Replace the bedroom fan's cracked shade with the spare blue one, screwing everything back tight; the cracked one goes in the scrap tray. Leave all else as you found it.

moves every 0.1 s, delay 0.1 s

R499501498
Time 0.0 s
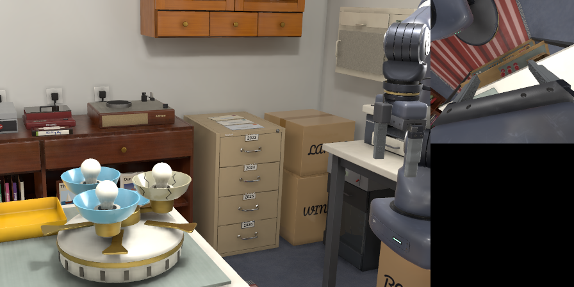C514 R590574500500600500519500402110e632492565

B502498500
B507492500
B515484500
B523475500
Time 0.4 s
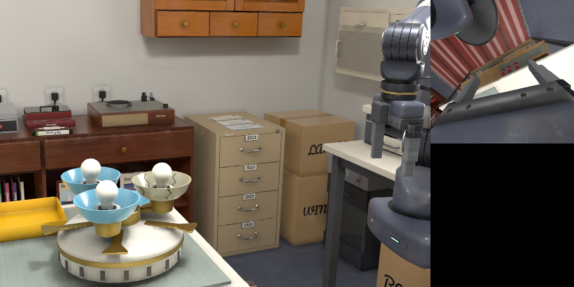C514 R585574503500600500519500402110e628492568

B530468500
B535463500
B541458501
B543455500
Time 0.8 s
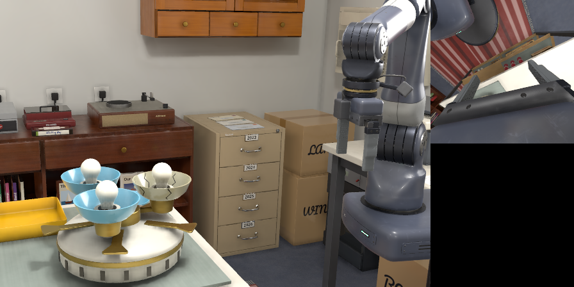C514 R565574516500600500519500402110e612491583

B544451500
R500502501 B544451499
B544451499
B542454500
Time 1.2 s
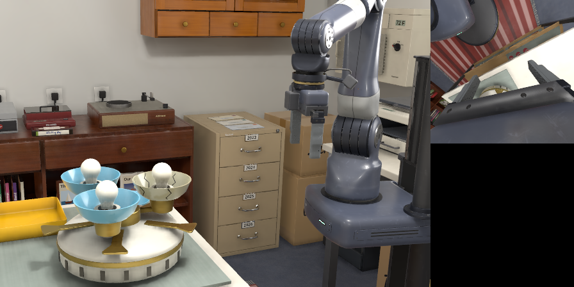C514 R543574533500600500519500402110e589491600

B540456500
B536461500
B530467500
B523475500
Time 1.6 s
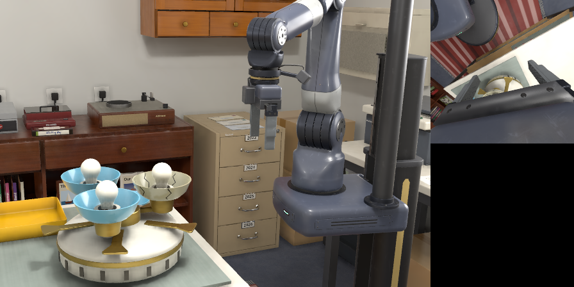C514 R525574546500600500519500402110e571491614

B517482500
B509490500
hold
hold
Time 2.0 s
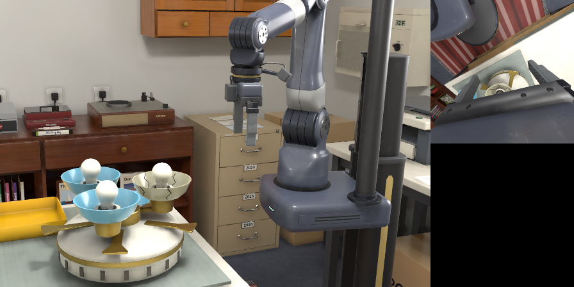C514 R521574549500600500519500402110e565491618

hold
hold
hold
R500502501
R500508501e501507501
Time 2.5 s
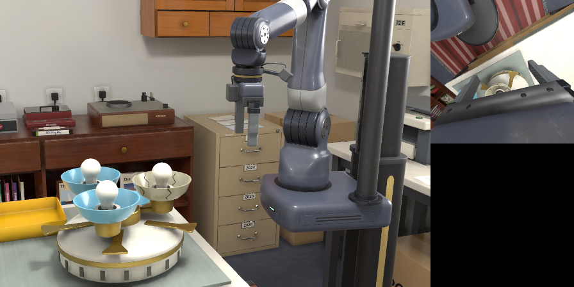C514 R521575549500600500519500402110e565491618

R500516501e501516501
R500523501e501521501
R500527501e500521500
R500526501e500521500
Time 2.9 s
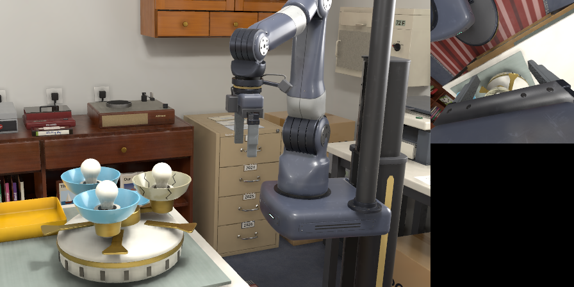C514 R521585549500600500519500402110e565499617

R500523501e500521501
R500521501e501521501
R500521501e501521501
R500520501e501521502
